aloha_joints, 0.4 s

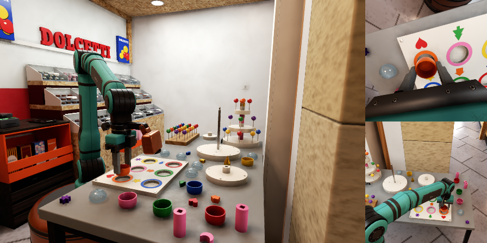R joints 15 1 112 0 67 -35, 616 -151 835, 0 0 -100, -34 94 0, 50. Camera 1222 -545 1101, -64 75 -15, 76 65 1
[0.265, 0.011, 1.963, 0.000, 1.167, -0.614, 0.45]

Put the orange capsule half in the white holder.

[0.264, 0.023, 1.992, 0.000, 1.126, -0.613, 0.42]
